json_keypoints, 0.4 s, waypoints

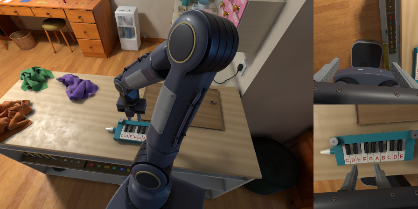R 233 -386 952, 0 0 -100, -97 -25 0, 34. L 375 43 1174, 0 0 -100, 0 -100 0, 110. Base. Head -68 52. Camera -1 -71 1536, 23 -57 -79, -93 -37 0
{"right": {"points": [233.0, -386.6, 1071.8, 259.4, -379.5, 951.9, 207.0, -393.0, 951.8]}, "left": {"points": [374.9, 43.2, 1294.4, 374.7, -21.6, 1174.3, 374.7, 108.4, 1174.5]}, "base": [0.0, 0.0, 0.000], "head": [-1.190, 0.903]}

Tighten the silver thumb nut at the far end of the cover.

{"done": true}
